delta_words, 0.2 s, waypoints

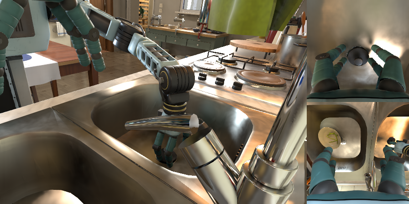R -131 79 237, 0 100 0, 60 0 80, 112, tips 19 -66 131, 19 66 131, -19 66 131, -19 -66 131. L 81 365 413, 7 100 -5, -61 0 -79, 58, tips 19 39 133, 19 -35 133, -19 -37 133, -19 34 133. Camera 1113, 3 45 89, 100 -7 0

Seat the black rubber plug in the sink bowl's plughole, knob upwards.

R right 0 L left 1 up 6 near 1 tipaway 0 open 35t500516499i500481498m500482498r500524497
